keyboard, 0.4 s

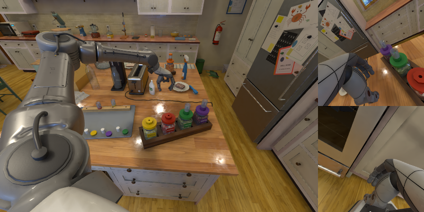R 220 1130 -328, 0 100 0, -23 0 -97, 30, tips 15 28 134, 25 74 135, 6 74 135, -11 74 131. L 39 414 657, 0 100 0, -96 0 -28, 47, tips 14 -20 134, 25 -82 135, 7 -82 135, -11 -43 71. Base. Head 35 40. Camera 1602, 0 65 76, 100 0 0

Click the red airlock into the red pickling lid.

R> x1 L> d1 s1 B 6 3 5.1
